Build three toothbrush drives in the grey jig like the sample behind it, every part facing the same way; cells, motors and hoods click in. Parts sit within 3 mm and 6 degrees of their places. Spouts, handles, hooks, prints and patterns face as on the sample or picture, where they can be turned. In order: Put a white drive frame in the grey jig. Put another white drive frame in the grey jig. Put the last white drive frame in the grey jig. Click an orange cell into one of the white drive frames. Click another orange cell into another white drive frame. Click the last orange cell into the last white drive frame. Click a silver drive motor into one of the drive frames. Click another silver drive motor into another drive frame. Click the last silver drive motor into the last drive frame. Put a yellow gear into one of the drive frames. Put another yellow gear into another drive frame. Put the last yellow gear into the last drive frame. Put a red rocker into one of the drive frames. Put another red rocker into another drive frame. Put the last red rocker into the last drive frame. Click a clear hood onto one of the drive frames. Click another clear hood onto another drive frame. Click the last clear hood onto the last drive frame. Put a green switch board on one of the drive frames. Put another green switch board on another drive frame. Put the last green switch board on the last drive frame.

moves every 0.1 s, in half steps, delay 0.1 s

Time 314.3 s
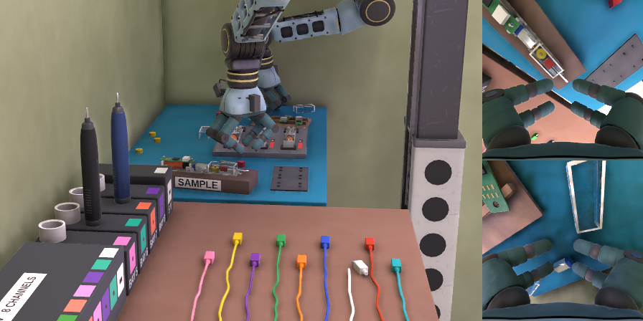C518 R515634777510599510427500569025t519479609i519521609m481521610r481479609e583560768 L498615622500600500582500557022t519519609i519481609m481481609r481519609e523512568

Rm500500499
hold
R502502500
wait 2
Rt500493503i500507503m500507503r500493503
hold
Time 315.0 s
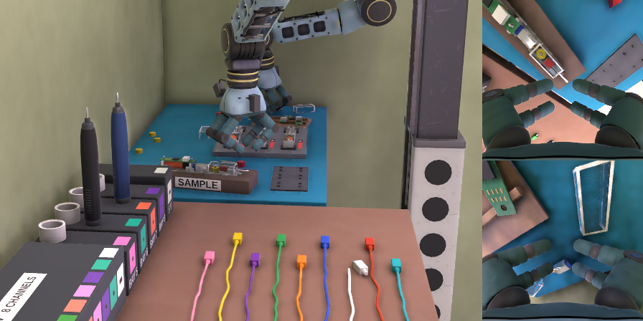C518 R515634777510599510427500569026t519479609i519521609m481521609r481479609e583560768 L498615622500600500582500557022t519519609i519481609m481481609r481519609e523512568

Ri500506503m500506503
Rt500495502
Rt500495502
Ri500503501
Rt499495502i500503501
Ri500503501
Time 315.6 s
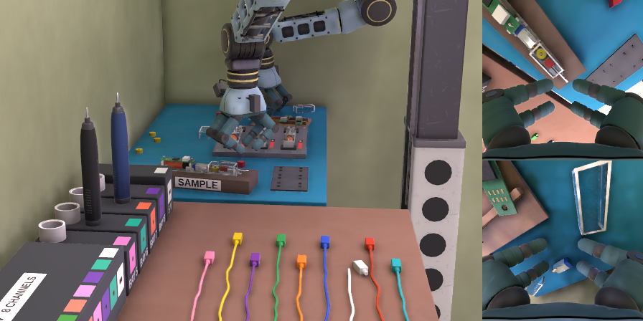C518 R515634777509599510427500569038t519473611i519527612m481528612r481473612e583560768 L498615622500600500582500557022t519519609i519481609m481481609r481519609e523512568

Ri500502501
Ri500501501
Rt500496502
hold
R504502498500504500500t500508497i500492497m500492497r500508497
R506494496502508498500t500502499i500496499m500496499r500503499
R510476490502524498500t500504498i500493497m500494497r500506497
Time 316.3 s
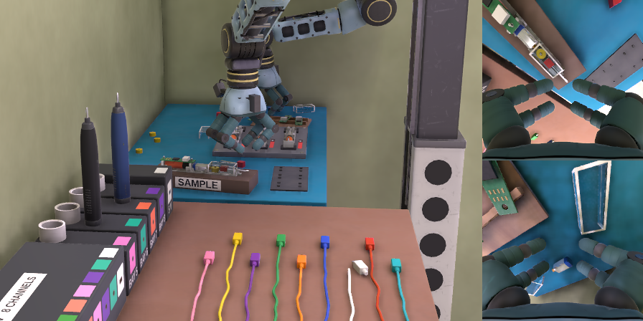C518 R515633776509599510428500569034t518475612i519525611m481525611r481476611e584560768 L498615622500600500582500557022t519519609i519481609m481481609r481519609e523512568

R517452479502546498500t500505495i500492494m500492494r500508494
R525444481502570498500t500501498i500501499m500497499r500503499
R534450495502592494500t500503499i500499500
R537468518502598494500t500502500i500498500m500499500r500501500
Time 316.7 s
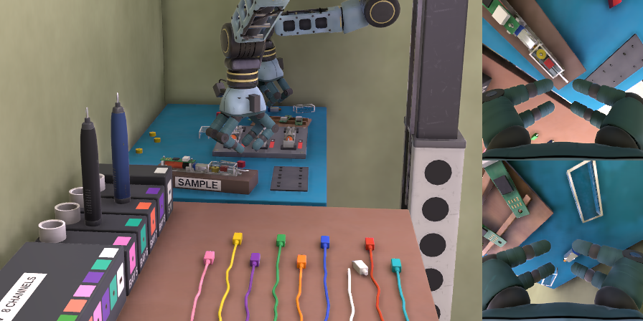C518 R518627774512599508446500584025t518478608i519519608m481519607r481482607e586560763 L498615622500600500582500557022t519519609i519481609m481481609r481519609e523512568

R536486539502592492500t500502501i500499501m500500501r500499501
R528502543502570494500t500501499i500498499m500497499r500502499
R517512531502544496500t500500501i500501501m500501501r500499501
R511518518502522498500
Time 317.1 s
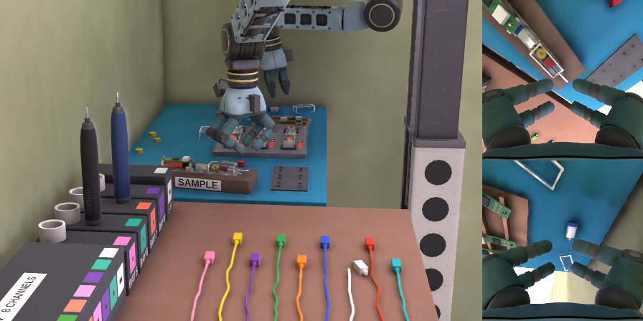C518 R524622779518598500497501600023t518480609i519519609m481519609r481481608e586562756 L498615622500600500582500557022t519519609i519481609m481481609r481519609e523512568

R504516508
R502512502m500501500
hold
R500504500
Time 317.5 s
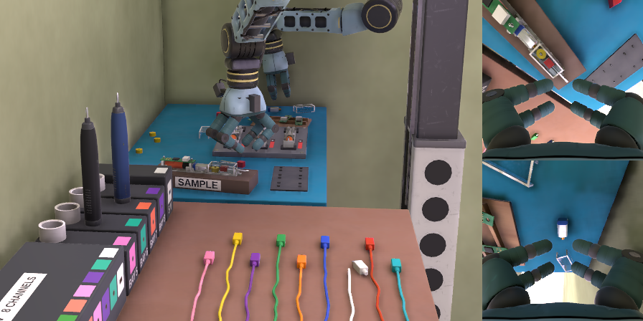C518 R525625781519598499507500600024t518480610i519520609m481520609r481481609e585562755 L498615622500600500582500557022t519519609i519481609m481481609r481519609e523512568

hold
hold
R500510500
R500520500
R498534502498500500500
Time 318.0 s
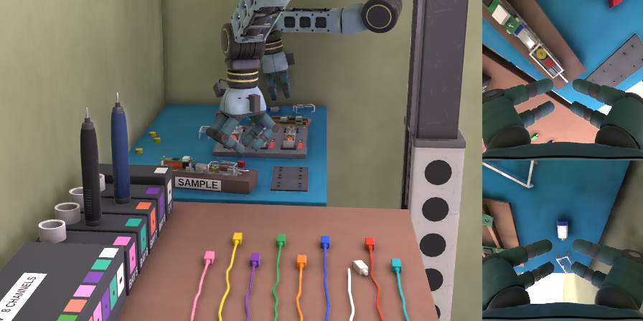C518 R525625781519598499507500600024t518480610i519520609m481520609r481480609e585562755 L498615622500600500582500557022t519519609i519481609m481481609r481519609e523512568

R498540502
R500536502
R502526500
hold
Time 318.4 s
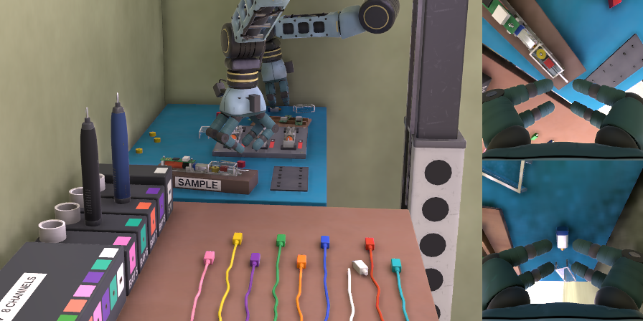C518 R524632781519598498507501600024t518480610i519520609m481520609r481480609e583563755 L498615622500600500582500557022t519519609i519481609m481481609r481519609e523512568

hold
R500504500
hold
hold
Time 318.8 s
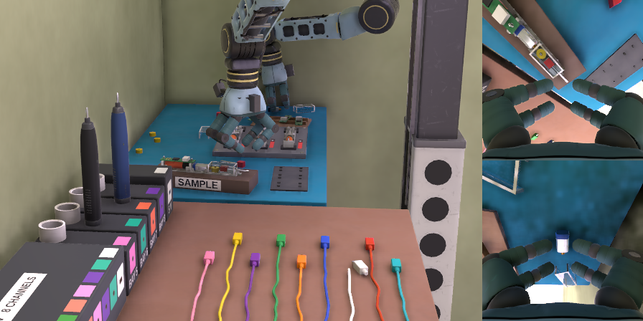C518 R524633781519598498507500600024t518480610i519520609m481520609r481480609e583563754 L498615622500600500582500557022t519519609i519481609m481481609r481519609e523512568

hold
Rt500506500i500495500m500495500r500505500
hold
Rt500506499i500495499m500495500r500505500
Rt500506500i500495500m500495500r500505500
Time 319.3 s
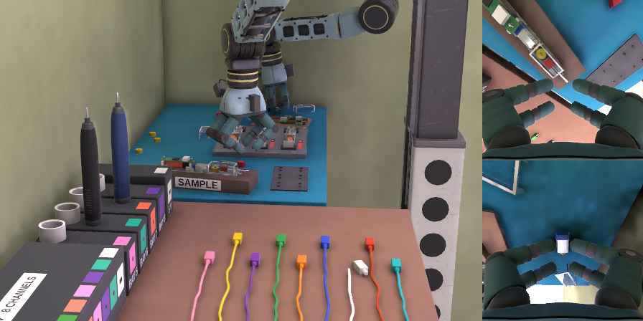C518 R524633781519598498507500600014t518486609i519516609m481515609r481485609e583563754 L498615622500600500582500557022t519519609i519481609m481481609r481519609e523512568

Rt500505500i500495500m500495500r500505500
Rt501500500i500499500m500495500r500505500
Ri500501499m500495500r500505500
Rt500499499m500495500r500505500
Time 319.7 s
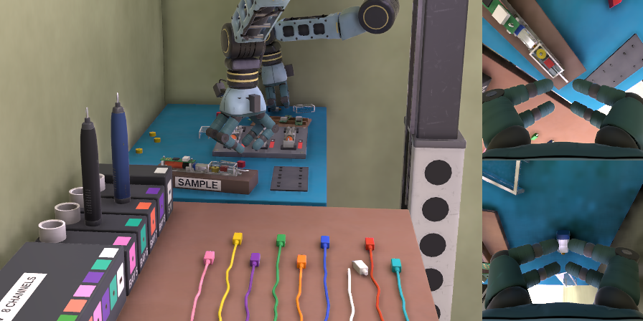C518 R524633781519598498507500600010t519488610i519514610m481510609r481490609e583563754 L498615622500600500582500557022t519519609i519481609m481481609r481519609e523512568

Rm500495500r500505500
Rt500501499i500498499m500500499r500500499
Rt500503499i500495498m500498498r500502498
Rt500503498m500498497r500502497
Rm500497498r500503498
Rt500503499i500496498
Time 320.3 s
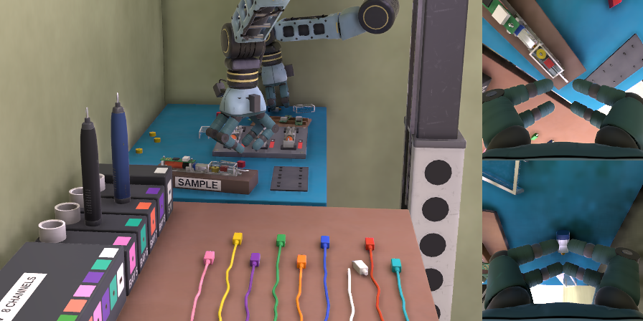C518 R524633781519598498507500600008t519489608i519513608m481507608r481494608e583563754 L498615622500600500582500557022t519519609i519481609m481481609r481519609e523512568

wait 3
R500502500
R500500500502500500500
hold
R502500500
R502500500
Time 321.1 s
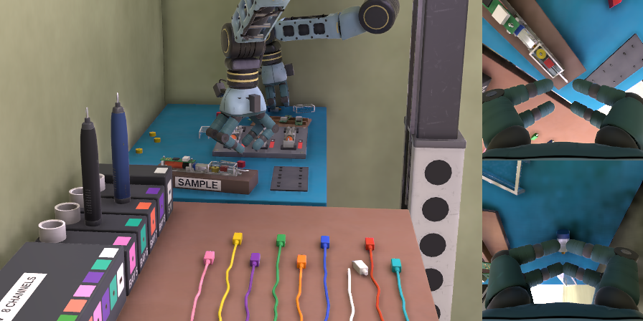C518 R524632781519598499507500600006t519490608i519512608m481507608r481494608e583563754 L498615622500600500582500557022t519519609i519481609m481481609r481519609e523512568

R502498502e504498508
R502496502t500502499i500496499m500496498r500504498
R502492500t500503498i500496498
R500486494500496500500i500495497m500495497r500505497
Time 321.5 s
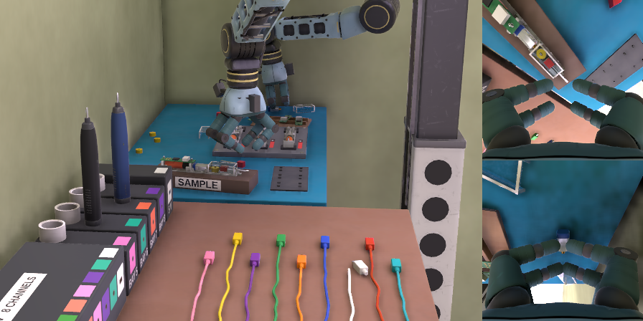C518 R524632781519598499507500600006t519490609i519512609m481506608r481494608e584563755 L498615622500600500582500557022t519519609i519481609m481481609r481519609e523512568

R499476484500490500500
R496456460500476500500
R491438434500460500500
R486440402500440500500
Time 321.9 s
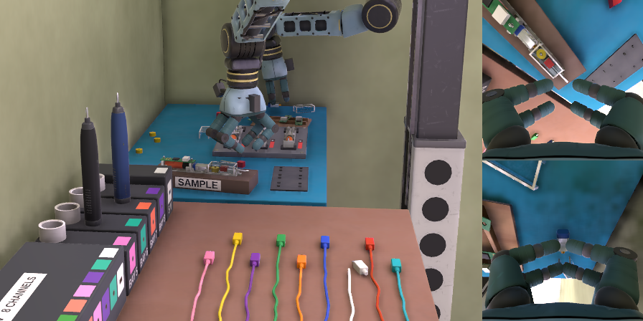C518 R524627778519598500501499600005t519490608i519512609m481506608r481494608e586562755 L498615622500600500582500557022t519519609i519481609m481481609r481519609e523512568

R483452377498424498500
R480472359498414498500
R478486353498412498500
R474496351498410500500
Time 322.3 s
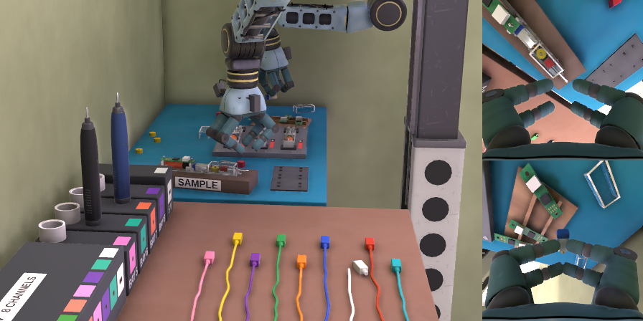C518 R521618759517598509460499592005t519490608i519512609m481506608r481494608e588562755 L498615622500600500582500557022t519519609i519481609m481481609r481519609e523512568

R472504349498410500500
R472510347498410500500e437516489
R472516349498412498500
R472518361498418500500
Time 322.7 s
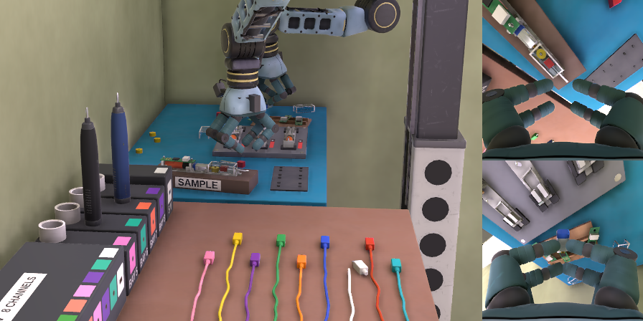C518 R516618733511598517419499558005t519490608i519512609m481506608r481494608e580564754 L498615622500600500582500557022t519519609i519481609m481481609r481519609e523512568

R475518379498430500500
R482518411498448500500
R490516442498466500500
R495514470
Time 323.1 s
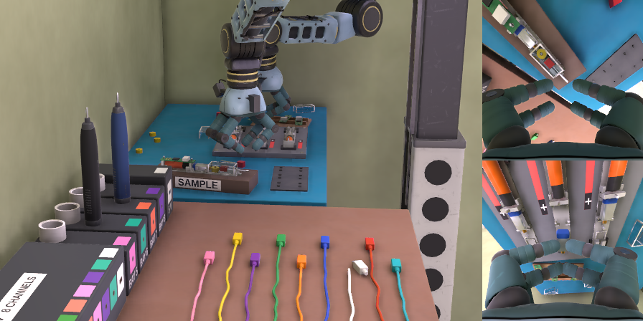C518 R511621711504598520402500518005t519490608i519512609m481506608r481494608e569566748 L498615622500600500582500557022t519519609i519481609m481481609r481519609e523512568

R500512490
R500508498
R500506500498500500500
hold
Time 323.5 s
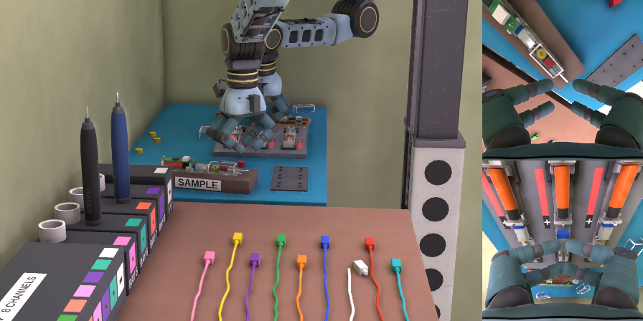C518 R511623707502598520401500511005t519490608i519512609m481506608r481494608e567566746 L498615622500600500582500557022t519519609i519481609m481481609r481519609e523512568

hold
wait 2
R502504500
R502508500
R502512500
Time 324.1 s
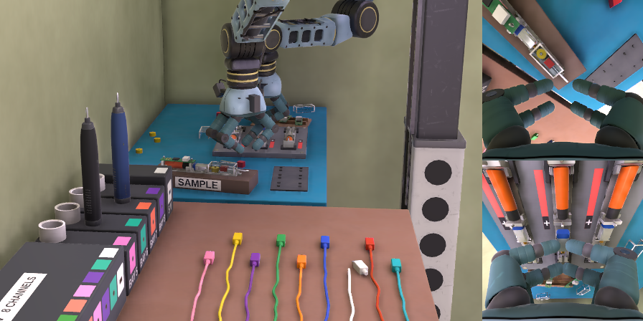C518 R511623707502598519401500511005t519490608i519512609m481506608r481494608e567566746 L498615622500600500582500557022t519519609i519481609m481481609r481519609e523512568

R502514500
R500516498
R500514498
R500512500
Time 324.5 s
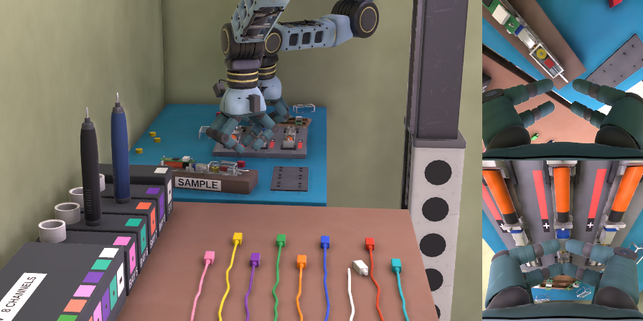C518 R511625707502598519401500511005t519490608i519512609m481506608r481494608e567566746 L498615622500600500582500557022t519519609i519481609m481481609r481519609e523512568

R502512500
R502512500
R502510500
hold
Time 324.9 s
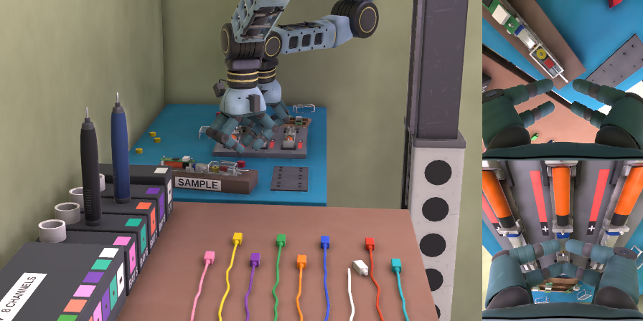C518 R511627707502598519401500511005t519490608i519511609m481506608r481494608e567566746 L498615622500600500582500557022t519519609i519481609m481481609r481519609e523512568

hold
hold
Rt500502499i500497498m500498498r500502498
Rt500500499i500500501m500501500r500501500
